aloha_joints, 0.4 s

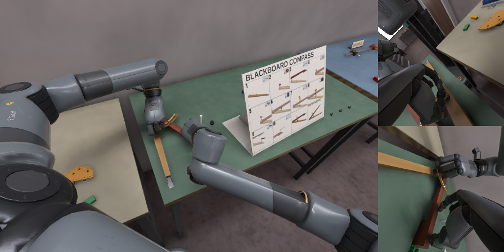R joints 49 17 -77 102 5 -64 23, 497 170 49, 53 -13 -84, 36 93 8, 36, tips 17 10 123, 27 82 125, 6 44 75, -13 40 67. L joints 44 71 -50 90 112 -99 -117, 474 343 33, 2 -1 -100, 80 60 1, 5, tips 16 -30 107, 25 -58 109, 6 -45 64, -14 -43 57. Torso joints 617. Base. Head 25 49. Camera 119 32 569, 60 28 -75, 42 -91 0
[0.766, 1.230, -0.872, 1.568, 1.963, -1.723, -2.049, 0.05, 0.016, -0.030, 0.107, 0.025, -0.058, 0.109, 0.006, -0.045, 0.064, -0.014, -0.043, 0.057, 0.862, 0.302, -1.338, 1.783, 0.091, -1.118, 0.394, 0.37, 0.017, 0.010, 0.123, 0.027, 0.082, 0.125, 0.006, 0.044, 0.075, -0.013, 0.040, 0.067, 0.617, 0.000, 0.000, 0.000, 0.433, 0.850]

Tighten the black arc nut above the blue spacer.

[0.821, 1.187, -0.933, 1.559, 1.897, -1.819, -2.204, 0.05, 0.016, -0.029, 0.107, 0.025, -0.059, 0.109, 0.006, -0.045, 0.064, -0.013, -0.043, 0.057, 0.851, 0.303, -1.347, 1.760, 0.087, -1.095, 0.401, 0.36, 0.024, 0.013, 0.124, 0.027, 0.082, 0.124, 0.006, 0.044, 0.075, -0.013, 0.041, 0.067, 0.617, 0.000, 0.000, 0.000, 0.432, 0.850]
